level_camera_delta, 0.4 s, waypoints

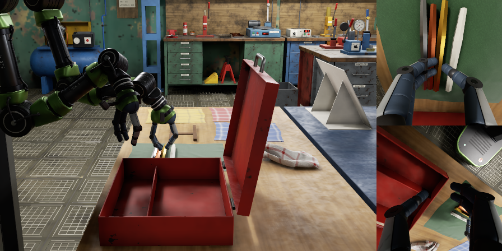R -184 401 1299, 0 100 -1, -63 0 78, 43, tips 0 -30 145, 12 30 147, -12 30 147. L -91 505 1546, 0 100 0, 100 0 -3, 8, tips 0 13 145, 12 -12 147, -12 -12 146. Base. Camera 545, 0 27 96, 100 0 0

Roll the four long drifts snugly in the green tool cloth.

R497502531500482500488t500507500i500493500m500493500 L489492507500500500520t500510500i500490500m500490500 B500500500
